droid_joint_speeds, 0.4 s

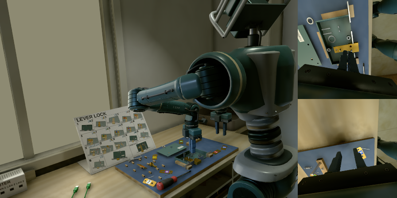R joints 60 67 -90 120 -115 72 -35, 338 -279 86, 0 0 -100, -100 -4 0, 35. L joints 76 16 -109 110 -111 74 -13, 313 11 82, -1 0 -100, -92 39 1, 5. Torso joints 487. Base. Camera -350 806 550, 76 -62 -19, -64 -77 -7

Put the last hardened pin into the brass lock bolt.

[0.00, 0.00, 0.00, 0.00, 0.00, 0.00, 0.00, 0.68, -0.10, -0.05, -0.03, -0.04, -0.10, -0.01, 0.26, 1.00, 0.000, 0.000, 0.000, 0.000]
